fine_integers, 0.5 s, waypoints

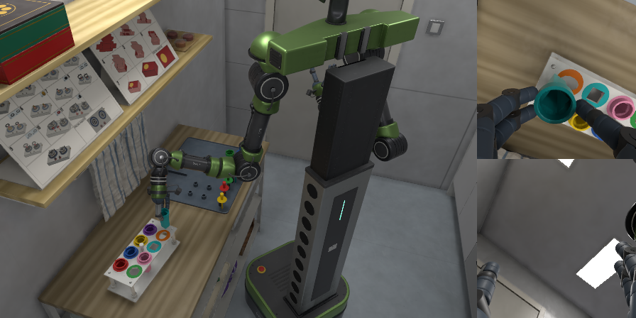R 303 -221 1352, 19 -1 98, -98 1 19, 126, tips 0 -75 146, 12 74 147, -12 74 147. L 159 633 983, 1 -2 -100, -83 56 -2, 40, tips 0 28 146, 12 -29 146, -12 -28 146. Base. Camera -906 925 2122, 67 -40 -63, -51 -86 1
30320,-22093,135165,1575,1500,15573,12610,0,-7491,14557,1151,7366,14673,-1152,7366,14673,15939,63333,98296,-14651,27763,-385,3986,0,2847,14555,1152,-2866,14633,-1151,-2832,14646,0,0,0

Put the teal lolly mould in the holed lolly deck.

30317,-22101,135167,1584,1484,15572,12610,0,-7483,14560,1151,7361,14675,-1152,7360,14675,10668,70865,97311,-17169,26323,-279,2546,0,2512,14478,1151,-2582,14630,-1151,-2541,14588,-35,7,1
